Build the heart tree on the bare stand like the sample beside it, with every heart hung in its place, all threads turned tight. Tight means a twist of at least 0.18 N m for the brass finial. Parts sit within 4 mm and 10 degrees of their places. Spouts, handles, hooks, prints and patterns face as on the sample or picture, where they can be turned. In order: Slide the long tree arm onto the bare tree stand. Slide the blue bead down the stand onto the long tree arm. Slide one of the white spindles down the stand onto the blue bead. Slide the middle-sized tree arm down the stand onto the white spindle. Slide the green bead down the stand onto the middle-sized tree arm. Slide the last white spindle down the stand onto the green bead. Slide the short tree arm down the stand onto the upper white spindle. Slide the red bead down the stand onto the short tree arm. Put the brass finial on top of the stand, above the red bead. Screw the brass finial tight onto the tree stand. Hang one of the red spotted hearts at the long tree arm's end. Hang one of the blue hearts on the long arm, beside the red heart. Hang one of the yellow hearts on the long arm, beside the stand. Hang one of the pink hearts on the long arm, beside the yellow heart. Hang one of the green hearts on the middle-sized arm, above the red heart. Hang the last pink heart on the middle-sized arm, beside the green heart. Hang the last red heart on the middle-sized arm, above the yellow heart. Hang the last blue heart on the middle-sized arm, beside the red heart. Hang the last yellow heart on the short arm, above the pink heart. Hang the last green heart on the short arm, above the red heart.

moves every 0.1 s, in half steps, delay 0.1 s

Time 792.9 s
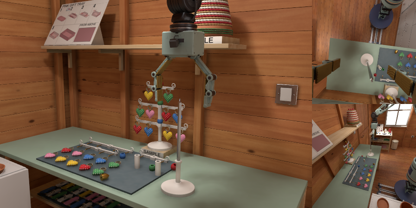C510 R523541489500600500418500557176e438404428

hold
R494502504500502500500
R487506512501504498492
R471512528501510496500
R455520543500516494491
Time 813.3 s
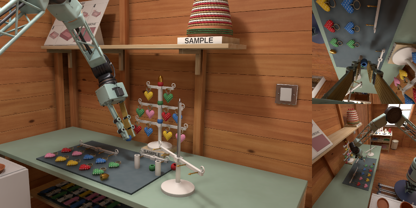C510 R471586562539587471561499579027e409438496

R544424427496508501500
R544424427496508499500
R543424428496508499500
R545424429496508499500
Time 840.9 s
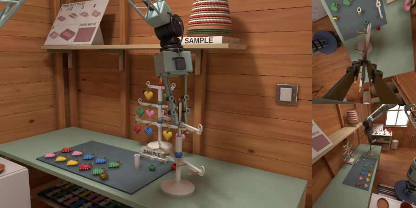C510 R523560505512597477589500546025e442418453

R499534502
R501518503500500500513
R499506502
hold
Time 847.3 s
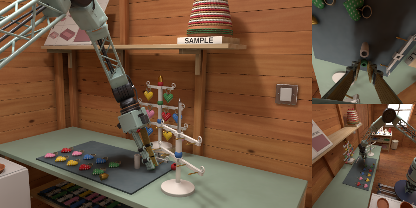C510 R496614545538591483542500591027e428445493

R475424487498504499500
R483410483
R495400479497506501500
R506396477497508503500
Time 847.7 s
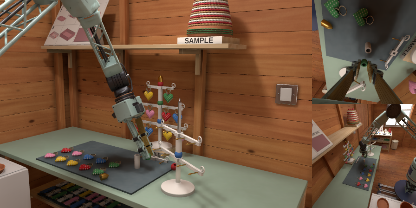C510 R491598542539590483543499590027e422432485

R515394478497510501500
R518394479497510501500
R518392479498510499500
R519394477498510499500
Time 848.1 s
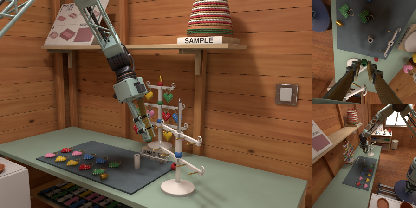C510 R494576538537591480548499588027e420421474

R525398473498508499500
R534402470497508501500
R548412462497508501500
R556420459498510499500
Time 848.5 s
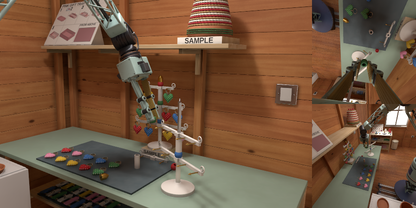C510 R499555532535591479553499585027e420414463

R562426452497510497500
R565426451496508499500
R568426448498508499500
R568428448499508497500
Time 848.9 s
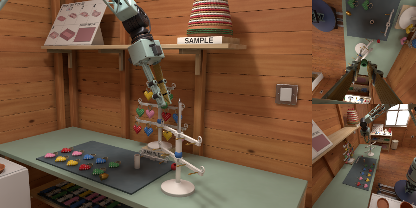C510 R512540523534591476558500582027e424410455

R556436452499508497500
R540448455497508497500
R521464461497506497500
R506480466497506497500
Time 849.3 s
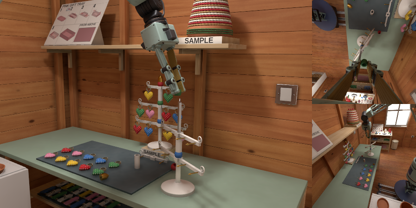C510 R522527513532591474562500578027e426407448

R498496471
R496504477
R500506483
R504502489
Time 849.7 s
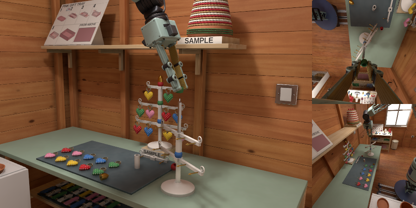C510 R522526507533590473564500577027e424405445

hold
hold
R500500500
hold
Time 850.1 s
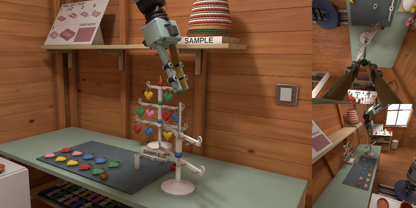C510 R522526506533590473564500577027e425405445

hold
R500504500
R500510500
R501518498501500503500
R499522497
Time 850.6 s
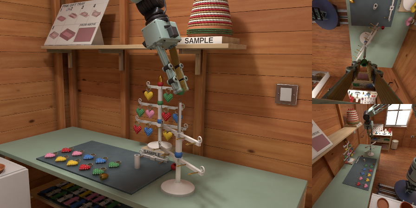C510 R522528506532591473564500577027e425406445

R499526497
R498528499
R499528502
R500532500
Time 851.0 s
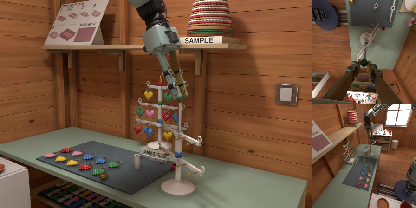C510 R522534506532591473564500577027e427407447

R500540500
R500552500
R500564500
R500570500
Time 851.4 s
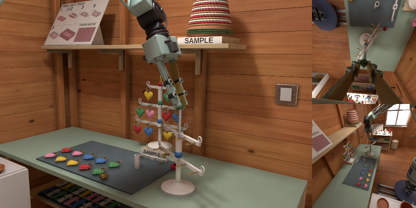C510 R522544506532591473564501577027e429410450

R500572500
R499568502
R499560502
R500550500
